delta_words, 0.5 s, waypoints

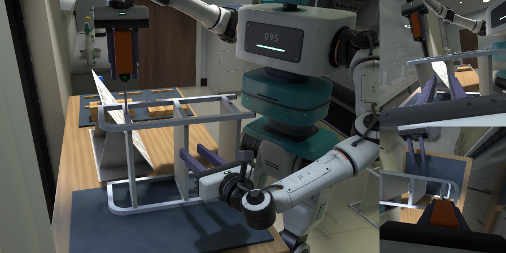R -168 273 889, -2 100 -3, -97 -2 -25, 42. L 8 442 780, -49 0 87, 87 1 49, 40. Base. Camera 675, 0 43 90, 100 0 0

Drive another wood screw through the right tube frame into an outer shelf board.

R left 1 down 23 near 1 tipaway 1 tipright 1 close 10 L left 2 down 1 near 1 tipaway 0 B500500500
